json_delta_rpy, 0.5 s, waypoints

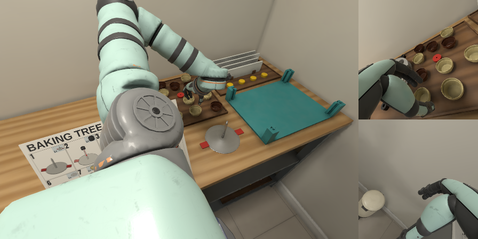R 402 -541 383, 0 0 -100, 100 0 0, 81, tips 13 -10 103, 18 89 104, 3 90 105. L 280 523 147, 14 5 -99, 36 -93 0, 40, tips 13 -15 104, 18 -66 105, 4 -68 105. Base. Head 67 48. Camera 35 72 611, 24 61 -75, 92 -39 -3

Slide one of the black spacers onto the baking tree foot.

{"right": {"position": {"x": -0.4, "y": 0.0, "z": 0.2}}, "left": {"position": {"x": -92.6, "y": 164.5, "z": -28.9}, "rotation": {"roll": 4.1, "pitch": -10.1, "yaw": 26.2}, "grip": 0.51, "thumb": {"thumb_x": 0.1, "thumb_y": 2.5, "thumb_z": 0.0}, "index": {"index_x": 0.0, "index_y": -0.7, "index_z": 0.0}, "middle": {"middle_x": 0.0, "middle_y": 2.9, "middle_z": -0.5}}}
